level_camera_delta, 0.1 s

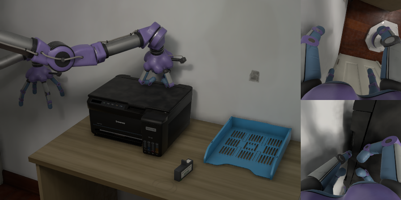R 43 744 1852, 11 92 37, -87 27 -42, 20, tips 0 -5 181, 34 0 132, 0 35 132, -34 0 132. L -565 931 2106, 0 100 0, 54 0 -84, 195, tips 0 110 179, 110 0 179, 0 -110 179, -110 0 179. Camera 919, 0 41 91, 100 1 0

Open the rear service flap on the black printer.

R500498495500500500486t500511494i500500500m500499501r500500500 L500500500
